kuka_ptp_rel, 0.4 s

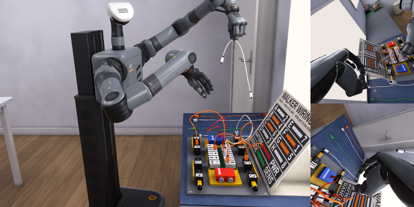R joints 38 68 -19 125 -100 65 137, 484 -101 267, 59 -8 -80, 8 100 -4, 30, tips 17 23 124, 26 70 125, 6 70 125, -15 70 121. L joints 107 65 -68 84 119 -76 -9, 606 106 475, 1 0 -100, -53 85 0, 0, tips 18 -38 108, 24 -50 109, 6 -45 63, -14 -43 56. Torso joints 558. Base. Camera 609 -1358 623, -26 92 -30, 97 26 -5

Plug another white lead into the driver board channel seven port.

R: PTP_REL {A1 14.57, A2 -9.81, A3 -12.48, A4 0.31, A5 -11.20, A6 8.12, A7 7.19}
R: GRIP(30.2)
L: PTP_REL {A1 3.32, A2 -1.82, A3 -0.23, A4 8.33, A5 -1.18, A6 3.54, A7 11.20}
L: GRIP(0.5)
SET_torso({t1 1.6})
